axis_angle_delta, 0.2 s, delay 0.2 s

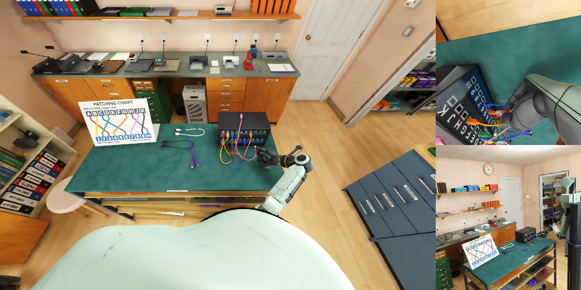R 661 87 964, 23 97 0, -8 2 -100, 0, tips 20 43 148, 22 69 150, 8 54 76, -13 51 68. Base. Head 30 52. Camera 95 38 1677, 53 31 -79, 50 -87 0

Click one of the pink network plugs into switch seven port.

position: 2.4 3.6 -3.7; rotation: -0.49 0.74 -0.47 6.0; thumb: 0.2 1.3 -0.4; index: 0.2 -1.3 -0.5; middle: 0.0 0.0 0.0; ring: 0.0 0.0 0.0
base: 0.0 0.0 0.0
head: -0.1 0.0
